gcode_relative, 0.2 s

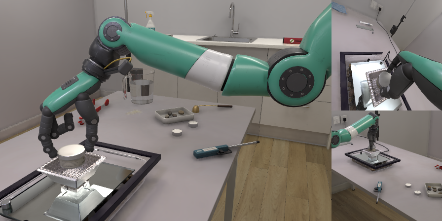R 752 193 148, 0 0 -100, 71 70 0, 36, tips 22 19 153, 22 96 155, 8 56 79. Camera 330 648 437, 37 -87 -33, -92 -39 0

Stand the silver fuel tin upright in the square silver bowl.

G91 G1 X0.2 Y-0.3 Z-14.9 A0.0 B0.0 C0.0 S20.9
